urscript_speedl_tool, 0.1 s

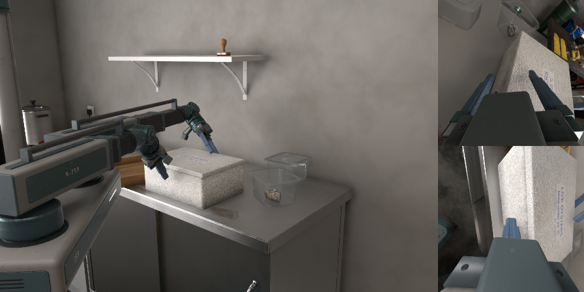R -210 457 1393, 18 79 59, 68 -53 50, 0. L -26 427 1588, 44 66 -61, -33 -51 -79, 80. Camera 563, 0 24 97, 100 2 0

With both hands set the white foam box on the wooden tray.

speedl(in_tool([0.000, 0.000, 0.000, 0.00, 0.00, 0.00]), a=5) # right
rq_move(254) # right
speedl(in_tool([0.000, 0.000, 0.000, 0.00, 0.00, 0.00]), a=5) # left
rq_move(0) # left
